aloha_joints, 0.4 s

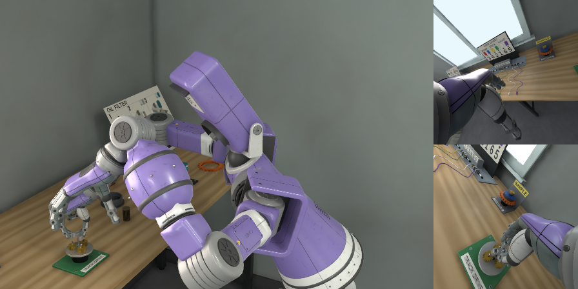R joints 126 40 -100 106 55 -71 76, 585 -119 101, 0 -2 -100, 100 -3 0, 26, tips 15 25 124, 24 65 125, 6 67 125, -10 43 56. L joints 134 67 -54 108 85 -105 38, 463 308 380, 0 0 -100, -100 0 0, 96, tips 15 12 123, 21 -106 124, 4 -106 125, -13 -107 122. Torso joints 360. Base. Camera 267 1314 933, -7 -93 -36, -100 7 1
[2.347, 1.171, -0.947, 1.890, 1.491, -1.841, 0.659, 1.00, 0.015, 0.012, 0.123, 0.021, -0.106, 0.124, 0.004, -0.106, 0.125, -0.013, -0.107, 0.122, 2.191, 0.706, -1.749, 1.849, 0.956, -1.233, 1.321, 0.27, 0.015, 0.025, 0.124, 0.024, 0.065, 0.125, 0.006, 0.067, 0.125, -0.010, 0.043, 0.056, 0.360, 0.000, 0.000, 0.000]

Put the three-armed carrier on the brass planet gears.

[2.338, 1.176, -0.949, 1.896, 1.490, -1.833, 0.660, 1.00, 0.015, 0.012, 0.123, 0.021, -0.106, 0.124, 0.004, -0.106, 0.125, -0.013, -0.107, 0.122, 2.145, 0.698, -1.779, 1.837, 0.898, -1.196, 1.353, 0.12, 0.017, 0.041, 0.120, 0.022, 0.057, 0.123, 0.006, 0.059, 0.123, -0.010, 0.043, 0.056, 0.363, 0.000, 0.000, 0.000]
